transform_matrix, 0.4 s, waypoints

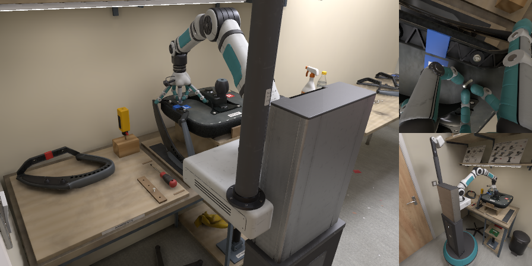R 711 -136 248, -2 -2 -100, 82 -58 0, 21, tips 0 -19 132, 112 -36 130, 11 15 133, -11 15 132, -115 -37 127. Base. Camera -438 608 791, 71 -53 -46, -59 -81 2
matrix: 0.575 0.818 -0.017 0.711 0.818 -0.575 -0.021 -0.136 -0.027 -0.001 -1.000 0.248; gripper: 0.021; thumb: 0.000 -0.019 0.132; index: 0.112 -0.036 0.130; middle: 0.011 0.015 0.133; ring: -0.011 0.015 0.132; little: -0.115 -0.037 0.127
base: 0.000 0.000 0.000

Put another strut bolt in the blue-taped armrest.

matrix: 0.574 0.819 -0.019 0.712 0.818 -0.574 -0.025 -0.137 -0.031 -0.001 -1.000 0.244; thumb: 0.000 -0.019 0.133; index: 0.114 -0.037 0.128; middle: 0.010 0.015 0.133; ring: -0.011 0.015 0.133; little: -0.110 -0.035 0.131
